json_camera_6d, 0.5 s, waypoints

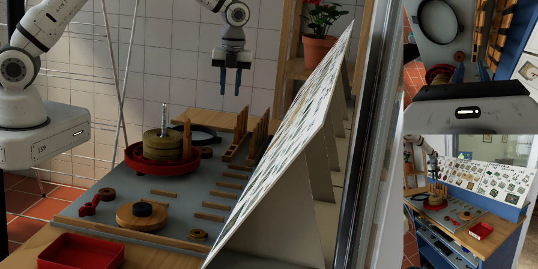R 82 -127 1583, -6 94 33, 99 10 -12, 30. Base. Camera 604, 6 -94 -33
{"arm": {"position": [0.082, -0.127, 1.583], "rotation": [0.141, -0.316, 0.938, 0.988, 0.098, -0.116], "gripper": 0.030}, "base": [0.000, 0.000, 0.000]}

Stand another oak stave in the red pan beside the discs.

{"arm": {"position": [0.118, -0.094, 1.637], "rotation": [0.289, -0.304, 0.908, 0.956, 0.136, -0.259], "gripper": 0.030}, "base": [0.000, 0.000, 0.000]}
